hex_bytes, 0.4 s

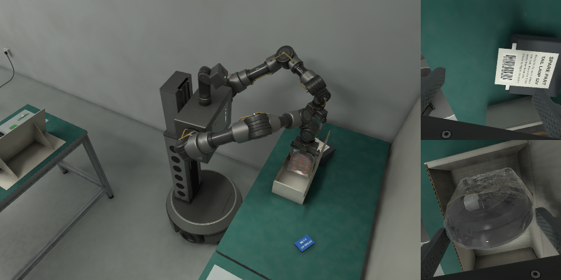R 440 1174 1025, 6 99 10, 87 0 -50, 108. L 544 1165 1261, 0 100 0, 51 0 -86, 110. Base. Camera 2097, -2 71 70, 100 3 0

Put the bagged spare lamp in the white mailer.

58980B86880177D80415F800800800800800800000800800800
